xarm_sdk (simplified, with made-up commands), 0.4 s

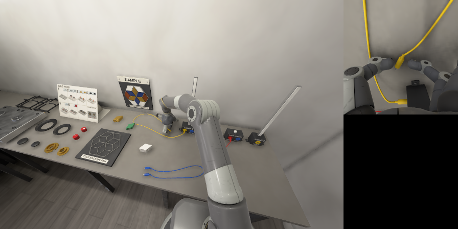R 645 318 10, -2 -7 -100, 98 -22 0, 29, tips 0 -27 158, 30 125 157, 0 25 160, -30 125 157. Base. Camera 23 174 752, 73 14 -67, 19 -98 0
arm.set_servo_cartesian([644.8, 318.3, 9.9, -179.8, 4.1, 77.6])
arm.set_gripper_position(160)
arm.move_thumb(0.0, -27.0, 158.0)
arm.move_index(30.3, 124.6, 156.7)
arm.move_middle(0.0, 25.0, 159.8)
arm.move_ring(-30.3, 124.5, 156.8)
base.move(0.0, 0.0, 0.0)

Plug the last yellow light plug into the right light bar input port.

arm.set_servo_cartesian([644.7, 318.1, 1.3, -180.3, 3.9, 77.3])
arm.move_thumb(0.0, -27.1, 157.9)
arm.move_index(30.3, 124.2, 157.0)
arm.move_middle(0.0, 25.1, 159.7)
arm.move_ring(-30.3, 124.6, 156.7)
